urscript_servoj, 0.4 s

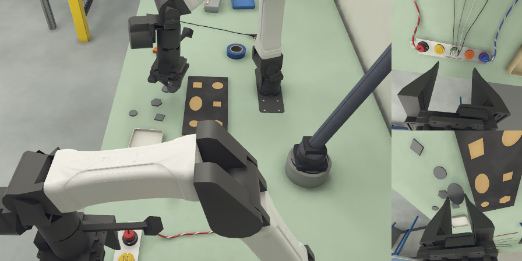R joints 16 3 114 58 85 -64, 335 -249 60, 5 10 -99, -98 18 -3, 34. L joints 1 27 75 81 90 -1, 398 297 106, -5 0 -100, 3 100 0, 75. Camera 236 575 748, 3 -68 -73, -100 -3 -1
servoj([0.2712, 0.0549, 1.9978, 1.0144, 1.4861, -1.1135]) # right
rq_move(141) # right
servoj([0.0110, 0.4771, 1.3005, 1.4122, 1.5682, -0.0160]) # left
rq_move(0) # left

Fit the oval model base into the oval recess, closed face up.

servoj([0.4312, -0.0842, 2.2107, 0.9611, 1.5134, -1.0832]) # right
rq_move(144) # right
